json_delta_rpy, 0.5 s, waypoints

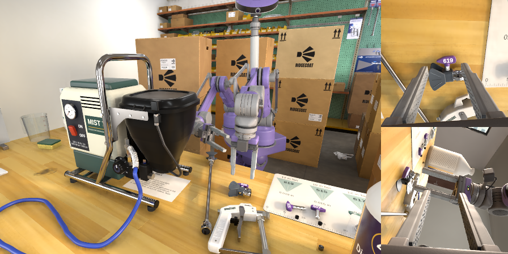R 414 522 125, -18 98 -2, -20 -1 98, 46. L 413 656 65, 0 0 -100, -71 70 0, 54. Camera 787 1211 447, -30 -90 -31, -95 33 -1

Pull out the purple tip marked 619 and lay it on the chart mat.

{"right": {"position": {"x": 0.5, "y": 5.0, "z": -1.3}, "rotation": {"roll": 1.4, "pitch": 0.0, "yaw": 0.0}}, "left": {"position": {"x": -3.0, "y": -0.9, "z": -45.7}, "rotation": {"roll": -0.1, "pitch": 0.1, "yaw": -0.1}}}
